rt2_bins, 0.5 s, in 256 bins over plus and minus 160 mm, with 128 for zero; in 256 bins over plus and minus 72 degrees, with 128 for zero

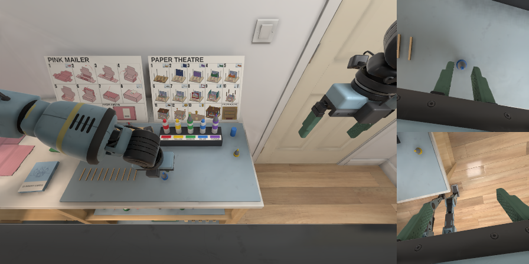R 390 -313 1096, 1 0 -100, 0 -100 0, 110. L 405 128 879, 25 -1 -97, -1 -100 0, 31. Base. Head 0 50. Camera 139 0 1396, 64 0 -77, 0 -100 0

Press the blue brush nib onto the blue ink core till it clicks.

0 128 128 128 128 128 128 0 128 126 94 128 128 128 184 128 128 128 128 128
